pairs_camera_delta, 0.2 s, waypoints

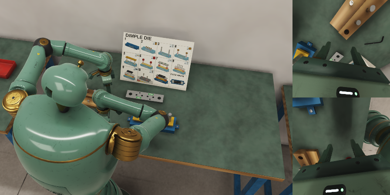R -210 131 1489, 0 61 79, -4 79 -61, 58. L -217 -60 1585, 0 61 79, -25 -77 59, 65. Base. Camera 1352, 0 -61 -79

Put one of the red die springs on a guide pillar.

R: position x=+1 y=+0 z=+0 rotation rx=+0.0 ry=-0.1 rz=+0.1 | L: position x=+1 y=+0 z=+0 | base forward=-17 left=+1 turn_left=+5.6
